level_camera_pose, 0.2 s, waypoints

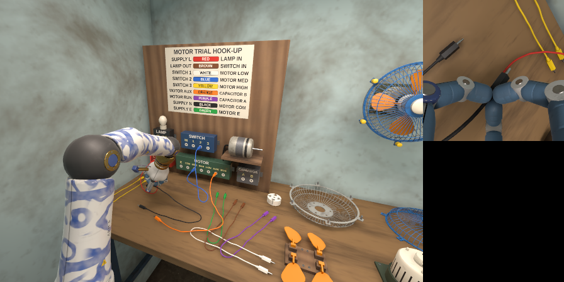R -257 462 717, -44 85 30, 13 -27 95, 4, tips 0 -10 132, 8 4 131, -9 6 132. Base. Camera 547, 1 33 94, 100 -2 0
R436616429456585530513473595004t500500500i500500500m500500500 B500500500

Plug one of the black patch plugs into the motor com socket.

R439610432465587535531475592000t500504498i496499498m505497496
